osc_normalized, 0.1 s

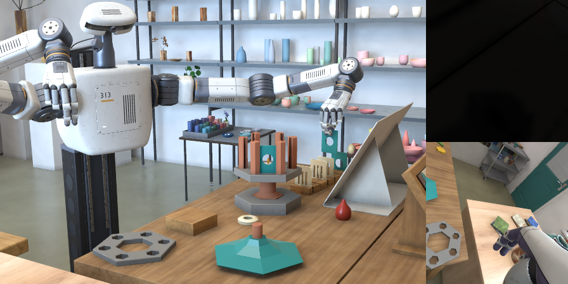R 452 -312 319, 0 0 -100, 93 -36 0, 67, tips 15 6 124, 24 88 125, 7 88 126, -10 41 66, -21 39 59. L 513 579 174, 0 1 -100, -15 99 1, 2, tips 15 -37 124, 24 -54 125, 7 -53 125, -9 -40 58, -21 -40 53. Base. Camera 1775 -895 547, -77 60 -21, 62 79 -2

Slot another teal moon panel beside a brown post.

[0.000, 0.000, 0.000, 0.000, 0.000, 0.000, -0.41, 0.000, 0.000, 0.000, 0.000, 0.000, 0.000, 0.000, 0.000, 0.000, 0.000, 0.000, 0.000, 0.000, 0.000, 0.000, 0.032, -0.124, 0.073, -0.002, 0.000, -0.043, 1.00, 0.000, 0.000, 0.000, 0.000, 0.000, 0.000, 0.000, 0.000, 0.000, 0.000, 0.000, 0.000, 0.000, 0.000, 0.000, 0.000, 0.000, 0.000]
